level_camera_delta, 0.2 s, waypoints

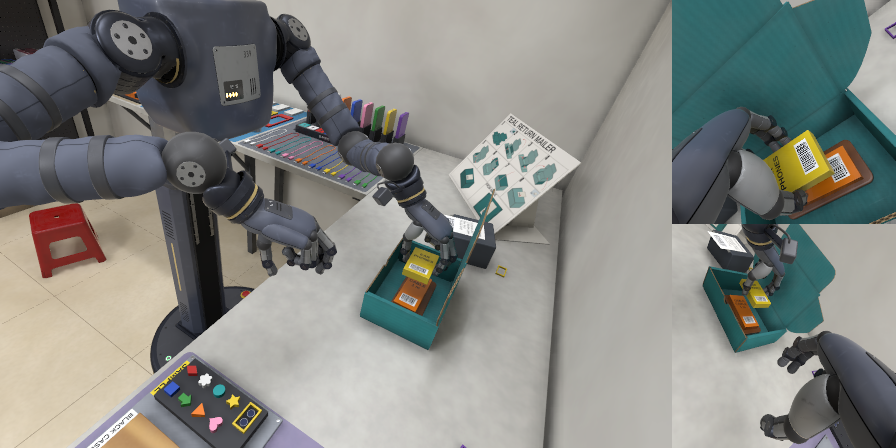R -21 372 420, 14 99 2, 98 -14 14, 59, tips 15 10 124, 24 84 125, 7 84 125, -10 41 66, -21 39 59. L 239 456 560, 4 100 -2, -88 5 48, 51, tips 15 -11 124, 24 -77 126, 7 -76 125, -10 -42 56, -22 -42 51. Base. Camera 1414, 7 56 83, 99 -12 0

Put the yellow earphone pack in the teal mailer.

R500500499500500500501t500500500m500500500r500500500l500500499 L500508499500500500485t500491500i499504499m500505499r500500500l500500500 B500500500
